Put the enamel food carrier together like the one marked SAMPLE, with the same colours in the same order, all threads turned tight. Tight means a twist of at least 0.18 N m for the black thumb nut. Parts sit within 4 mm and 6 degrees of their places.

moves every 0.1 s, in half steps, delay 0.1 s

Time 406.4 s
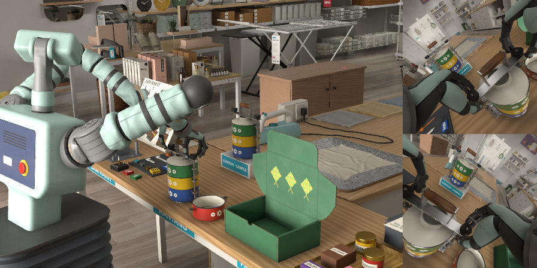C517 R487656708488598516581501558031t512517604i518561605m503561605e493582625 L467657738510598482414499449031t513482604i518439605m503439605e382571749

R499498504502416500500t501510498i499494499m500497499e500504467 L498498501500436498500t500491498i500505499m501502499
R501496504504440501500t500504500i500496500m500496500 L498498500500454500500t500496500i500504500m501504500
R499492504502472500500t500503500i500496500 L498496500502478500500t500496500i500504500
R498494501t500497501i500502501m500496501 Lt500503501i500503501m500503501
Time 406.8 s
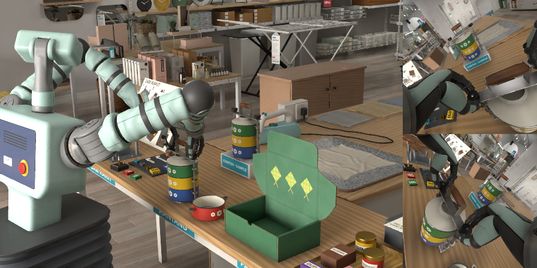C517 R488656709481598508540500592023t513522604i518558605m503558605e494584616 L467657738517598487442499419024t513479604i518443605m504442605e388568739

Ri500502500m500496500 L496498499t500502500i500504500m500504500
Rm500495500 Li500504500m500504500
Rt501511498i500491498m500497499 Lt501489498i500506498m500502499
Rt502524492i499483495m501494497 Lt502476493i499513495m500505498
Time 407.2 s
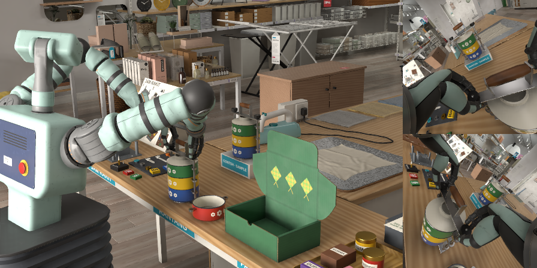C517 R488656709481598508539500592024t513520604i518559605m503554605e494584616 L467657738517598488442500418022t513481604i518446605m504446605e389567738

Rt503529489i499480494m501492496 Lt503473491i499515494m500507497
R496496499500508500500t502521492i499486496m501494497 Lt502477492i499514495m500507497
R496496499500526500500t502521492i499485495m500493497 Lt502477491i500515494m500509496
R496498501500540500500t502522492i499484495 Lt502476491
